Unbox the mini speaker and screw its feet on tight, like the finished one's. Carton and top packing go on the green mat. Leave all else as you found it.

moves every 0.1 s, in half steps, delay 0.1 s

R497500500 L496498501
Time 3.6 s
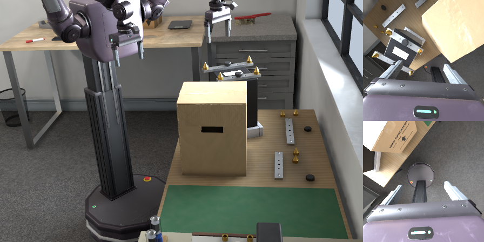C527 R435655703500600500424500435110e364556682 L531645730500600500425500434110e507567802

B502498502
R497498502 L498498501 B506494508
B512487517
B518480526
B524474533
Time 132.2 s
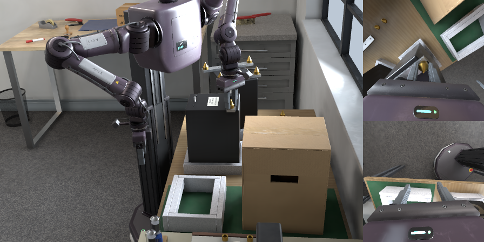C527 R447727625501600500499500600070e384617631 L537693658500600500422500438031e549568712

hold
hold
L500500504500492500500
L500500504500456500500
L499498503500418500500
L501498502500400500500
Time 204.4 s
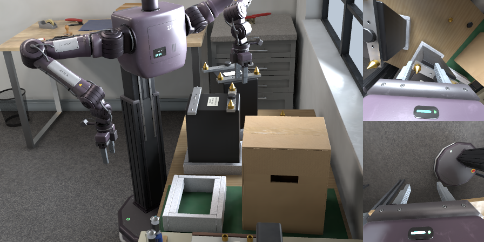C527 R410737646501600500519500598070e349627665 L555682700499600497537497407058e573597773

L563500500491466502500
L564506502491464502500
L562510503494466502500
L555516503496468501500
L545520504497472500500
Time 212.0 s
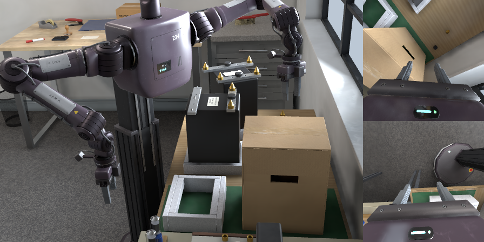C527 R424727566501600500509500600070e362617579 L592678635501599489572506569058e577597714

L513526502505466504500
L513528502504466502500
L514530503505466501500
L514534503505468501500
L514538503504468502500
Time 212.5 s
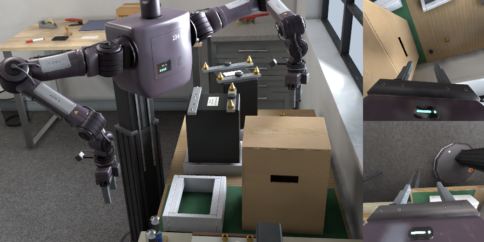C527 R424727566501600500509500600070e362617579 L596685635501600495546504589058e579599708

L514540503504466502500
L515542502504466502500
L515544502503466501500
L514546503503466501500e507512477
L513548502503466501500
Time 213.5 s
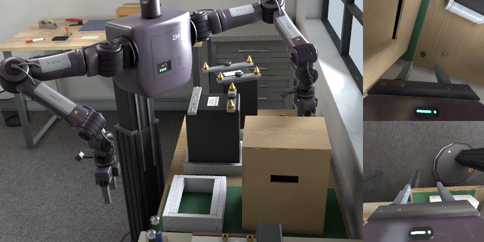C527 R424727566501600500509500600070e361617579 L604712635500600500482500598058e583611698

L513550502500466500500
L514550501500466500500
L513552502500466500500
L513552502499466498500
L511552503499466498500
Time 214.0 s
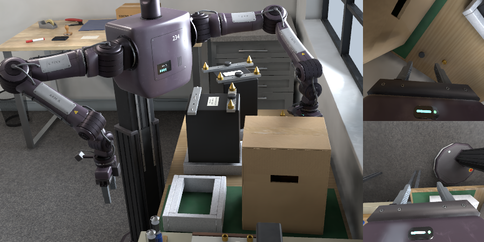C527 R424727566501600500509500600070e361617579 L608726635499600500451500587058e584619694

L511552503500466500500
L512554500500466500500
L512556500500464500500
L513556502500464500500
L513556502499464498500
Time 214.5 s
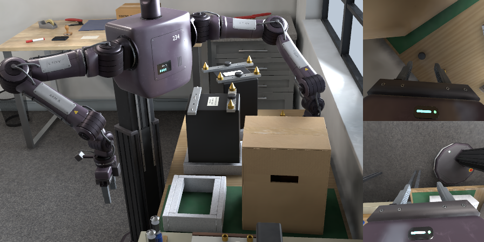C527 R424727566501600500509500600070e361617579 L612742635499600500424499566058e583630688

L510558501499466498500
L508554502500472500500
L505548501500478500500
L504540502499484498500
L504530502499488498500
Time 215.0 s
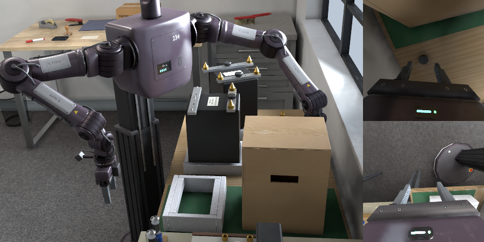C527 R424727566501600500509500600070e361617580 L615757635499600500410499543058e580641682

L502516503
L498508501500498500500
hold
hold
L501498502
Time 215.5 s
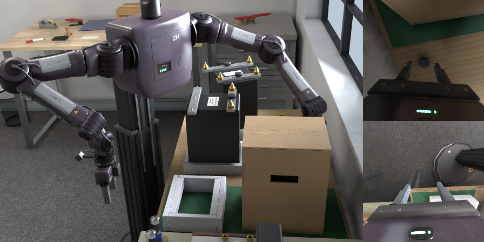C527 R424727566501600500509500600070e361617580 L615761635500600500408500539058e579643680

hold
L499500503500500500488
L499506505
L500514507e494506487
L498524508
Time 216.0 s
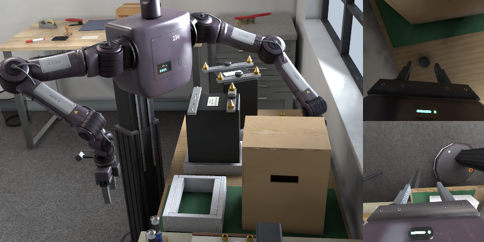C527 R424727566501600500509500600070e361617579 L615762636500600500408500539056e579644679

L498528508
L498530508
L500526504
L498520501
L498514501
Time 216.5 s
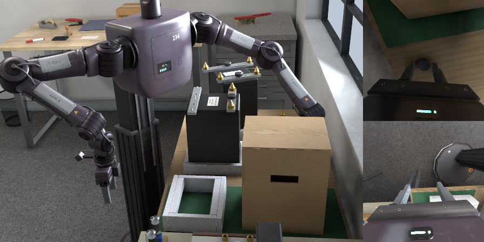C527 R424727566501600500509500600070e361617579 L615770637500600500408500539046e576649675

hold
hold
L501498502499500498460
L501498502499500498460
L498498501500500500460
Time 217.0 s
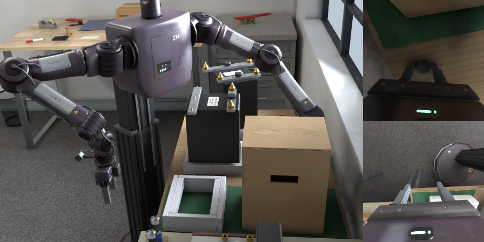C527 R424727566501600500509500600070e361617579 L615771637500600500408500539046e575650675

L498498501
L498498501500500500460
L499498503500500500490
L499498503500500500490
L499498503500500500490
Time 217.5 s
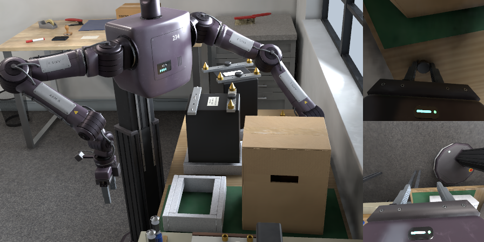C527 R424727566501600500509500600070e361617579 L615771637500600500408500539035e575650675

hold
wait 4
L497472502
L493444500
L477428500500496500500
L458422500500492500500
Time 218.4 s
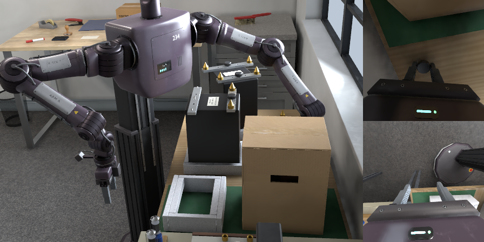C527 R424727566501600500509500600070e361617579 L613761637500600500407500538035e580642682

L450418498500490500500e519446550
L446420496501490502500
L443422495501490502500
L443422495501490502500
L441422496499490503500
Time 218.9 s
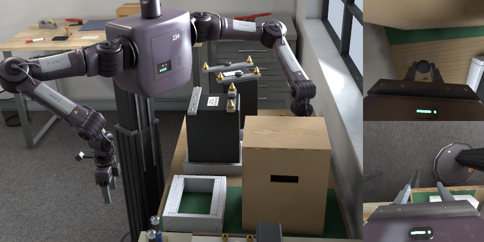C527 R424727566501600500509500600070e362617579 L599739635501600500404501529035e583630696

L441424496498490501500
L443424495500492500500e501470521
L443424495501492502500e501470506
L443424495501492502500
L442424493500494500500
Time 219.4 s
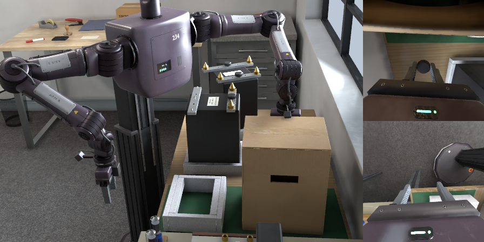C527 R424727566501600500509500600070e362616579 L583718634500600500402500520035e583622702

Re502502496 L442424493500494500500e500460493
L441424492501494502500e500438481
L440424490e498430478
L440424490501498502500e494424478
L441426487e488420472
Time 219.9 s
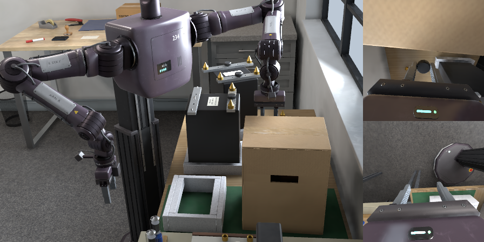C527 R424727566501600500509500600070e362616579 L567697631501600500401501516035e582606699

L438426486500498500500e482422471
L434424484500496500500e478424469
L433424482501496502500e476430468
L435430481501496502500e472434470
L439436481499494503500e470440474
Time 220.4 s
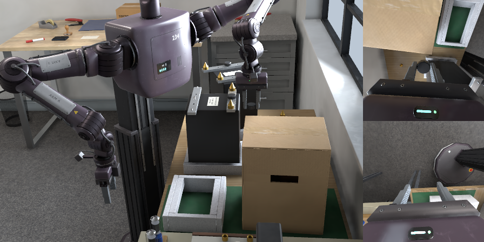C527 R424727566501600500509500600070e362617579 L549677626501600500401501513035e576585691

L448444485498494501500e475456478
L458452488500494500500e482472483
L468464494501494502500e487482487
L479474496e490486492
L487484498498498501500e491486496
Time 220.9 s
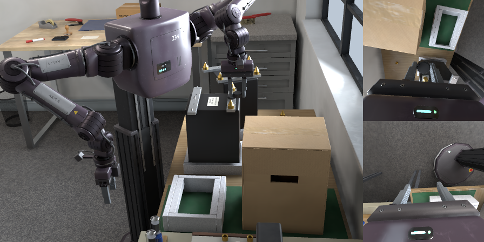C527 R424727566501600500509500600070e362617579 L539665622500600500400500508035e571577687

L494492501e490488499
L498496504
hold
hold
hold
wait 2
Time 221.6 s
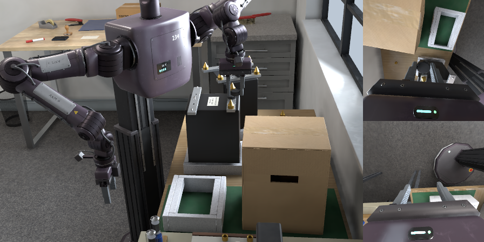C527 R424727566501600500509500600070e362617579 L538664622500600500400500507035e569575688

L500500504
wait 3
B497502500
B489505500
L500498507 B479509500
B468514500
B458518500
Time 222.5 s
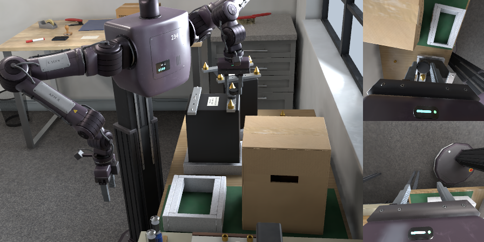C527 R421728574500600500509500600070e358616588 L535664630500600500400500507035e566575697

B451522500
B446524501
B443525501
B441526500
B443525500
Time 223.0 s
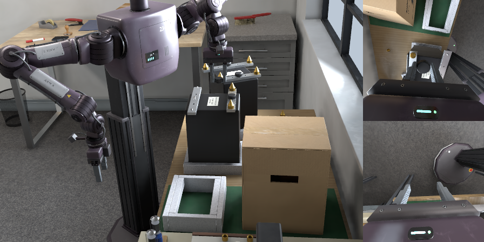C527 R408727605501600500509500600070e346617618 L523664662500600500400500507035e554575727

B447524500
B452521500
B459518500
B468514500
B478510500
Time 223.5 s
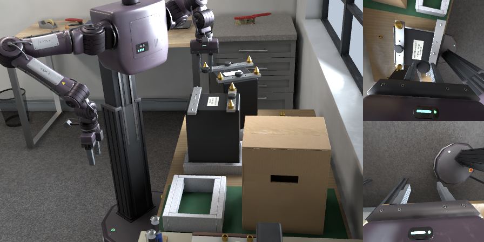C527 R398727631501600500509500600070e337617643 L512664688500600499400500507035e544575752

B489505500
hold
hold
L492514491 B500500500
L479528492500498500500
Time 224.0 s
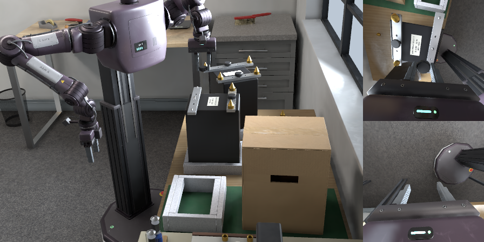C527 R398728633500600500509500600070e335617645 L511666688500600500400500507035e543576754

L468538494500496500500
L466544490
L470548485
L476548487500498500500
L481542493e499514463
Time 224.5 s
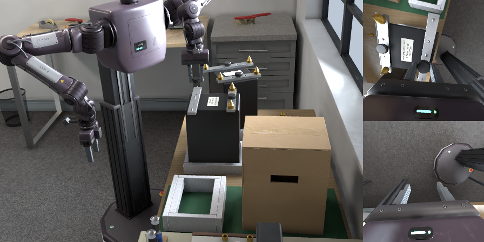C527 R397727634501600500509500600070e335617646 L503678685500600501400500504035e543580741

L486536497e499512472
L491530501e501512478
L495524503
L497518502
L498514501498498501500
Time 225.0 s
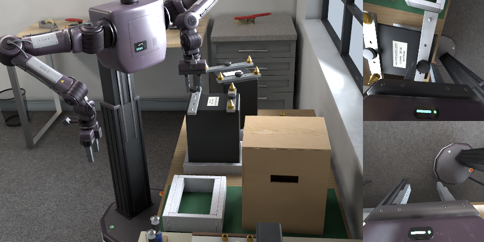C527 R397727634501600500509500600070e335617646 L500686684500600501400500504035e543583735

L499508503
L500504504
hold
L499500503
hold
hold
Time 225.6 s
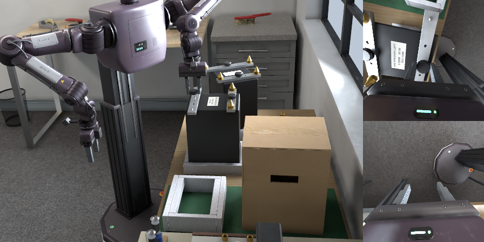C527 R397727634501600500509500600070e335617646 L500688684500600500400500503035e544584735

hold
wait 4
L503502505
L504504507
L504508507
L502512508499500498500
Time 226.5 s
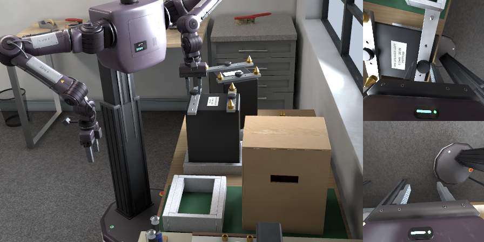C527 R397727634501600500509500600070e335617646 L501689685500600500400500503035e544585735

L502514508
L500514504
L499510503
L502506503
L502502503
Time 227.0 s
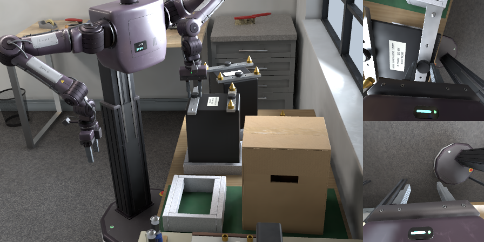C527 R397727634501600500509500600070e335617646 L501692685500600500400500503035e545587734

hold
hold
L502500503502544499500e491488494
L502500503502586499500
L502498503500600500500e488480496
L502498503500602500500
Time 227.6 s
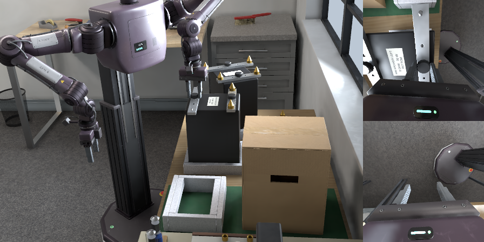C527 R397727634501600500509500600070e335617646 L501692685500600500410500543034e543584733

L502498503500604500500e485478495
L502498503500602500500
L502498503500602500500
L502498503500604500500e481478495
L502498503500604500500
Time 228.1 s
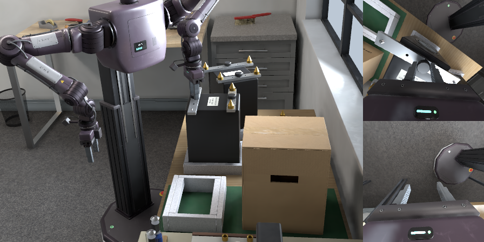C527 R397727634501600500509500600070e335617646 L501692685500600500484500599034e539579732

L502498503500602500500
L502498503500602500500e481480493
L502498503500602500500
L502498503500602500500e477478493
L502498503500602500500
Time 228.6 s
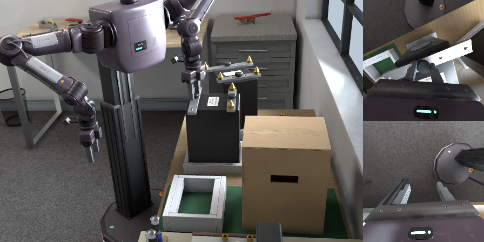C527 R397727634501600500509500600070e335617646 L501692685500600500573500569034e535573731

L502498503500602500500
L500498504500602500500e491492496
L500498504500604500500e496498498
L500498504500602500500
L499498503500602500500e496498498
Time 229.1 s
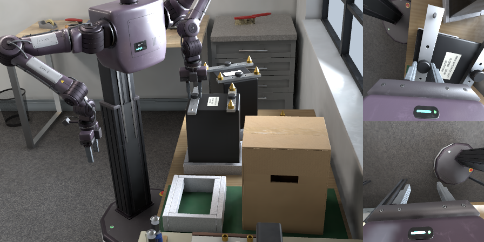C527 R397727634501600500509500600070e335617646 L501693685500600500598500479034e532571731

L499498503500602500500
L500498504500602500500
L500498504500602500500e504504500
L500498504500602500500
L500498504500602500500e499500498
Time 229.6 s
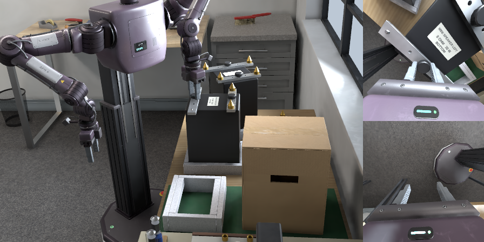C527 R397727634501600500509500600070e335617646 L501693685500600500538500407034e532570731

L500498504500602500500e503506498
L500498504500600500500
L500498504500600500500
L500498504500594500500
L500498504500560500500
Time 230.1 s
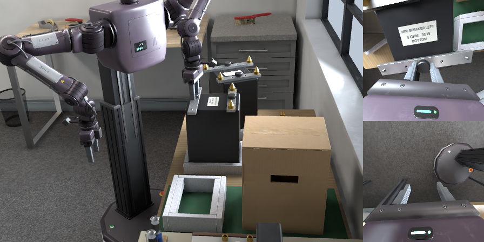C527 R397727634501600500509500600070e335617646 L501693685500600500446500416034e530569730

hold
hold
hold
L499498503502500499510
L499498503500500500509
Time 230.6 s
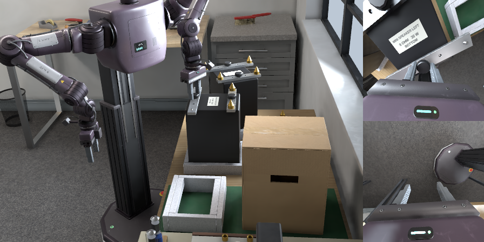C527 R397727634501600500509500600070e335617646 L501693685500600500432500426034e529568730

L500498504500500500500
hold
L500498500500476500500
L500498500500432500500
L501498502500402500500e517516501
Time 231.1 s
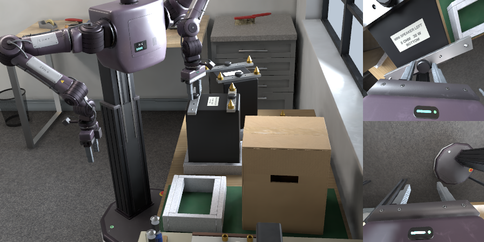C527 R397727634501600500509500600070e335617646 L501692685500600500452500412044e531570730

L502498503500394500500
L500500504500392500500
L499500503500392500500
L499500503500392500500e515518502
L499498503499392498500
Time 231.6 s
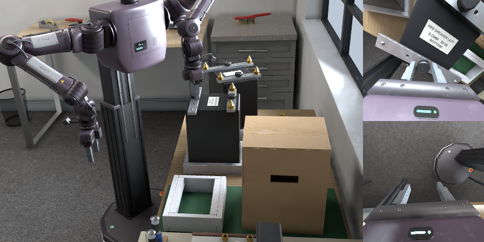C527 R397727634501600500509500600070e335617646 L501692685500600500550500413043e536575732

L499498503499392498500
L499500503500392500500
L500500504500392500500e514520501
L500500504500392500500
L499498503500392500500
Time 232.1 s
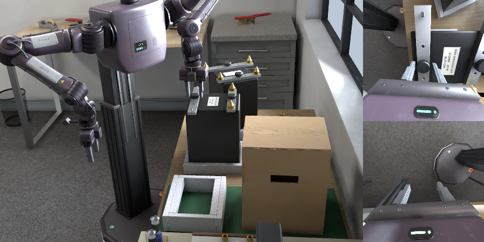C527 R397727634501600500509500600070e335617646 L501692685500600500600500498043e541581733

L499498503500392500500e510518501
L501500502499392498500
L499500503499392498500
L499498503500392500500e510518501
L502500503500392500500
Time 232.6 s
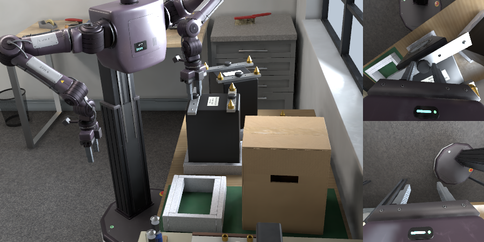C527 R397727634501600500509500600070e335617646 L501692685500600500553500585043e544586733

L499500503500392500500
L499500503500392500500e509516499
L499498503500392500500
L499498503500392500500
L500500504500392500500e505514501
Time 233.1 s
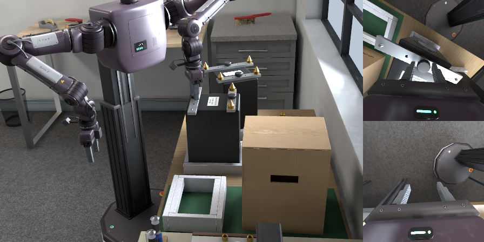C527 R397727634501600500509500600070e335617646 L501692685500600500455500589043e547592734

L500500504500392500500
L499498503500392500500
L499498503500392500500
L501500502500394500500e503514498
L499500503500392500500
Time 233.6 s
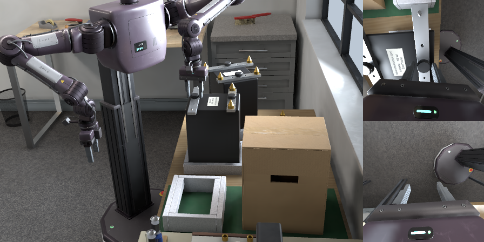C527 R397727634501600500509500600070e335617646 L501692685500600500400500508043e549596734

L499500503500416500500
L499500503500460500500
hold
L500498504
L500498504500502500481
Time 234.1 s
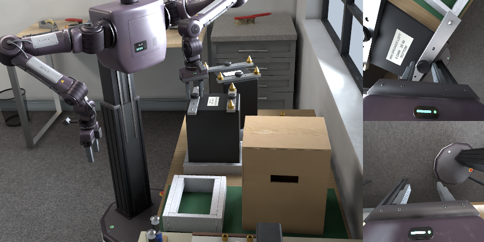C527 R397727634501600500509500600070e335617646 L501692685500600500405500470043e550598734

hold
hold
hold
hold
hold
hold
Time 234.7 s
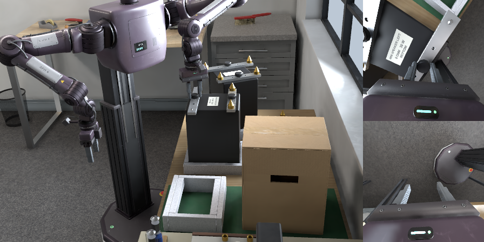C527 R397727634501600500509500600070e335617646 L501692685500600500404500470034e550598735

hold
L502500503500524500500
L502500503500568500500e492486495
L502500503500598500500
L501500502500608500500
L501500502500610500500e492482495
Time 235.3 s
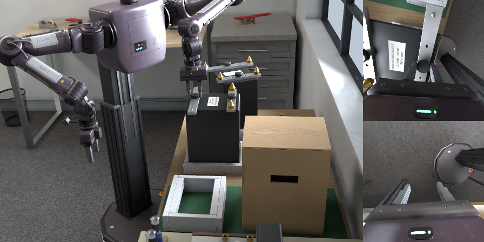C527 R397727634501600500509500600070e335617646 L501692685500600500403500524034e549595734

L502500503500610500500
L502500503500610500500
L501500502500608500500e492480498
L501500502500608500500
L502500503500608500500e489478497
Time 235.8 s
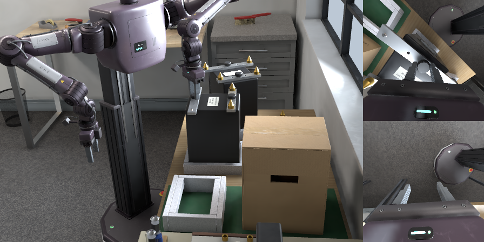C527 R397727634501600500509500600070e335617646 L501692685500600500471500596034e546590734

L500500504500610500500
L499500503500610500500
L501500502500608500500e487478494
L500500504500608500500
L500500504500610500500
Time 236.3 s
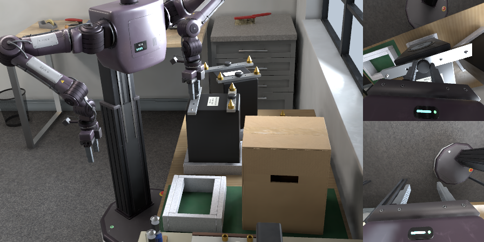C527 R397727634501600500509500600070e335617646 L501692685500600500568500574034e543585733

L501500502500610500500
L501500502500608500500e485478495
L500500504500608500500
L499500503500608500500
L499500503500608500500e482478494
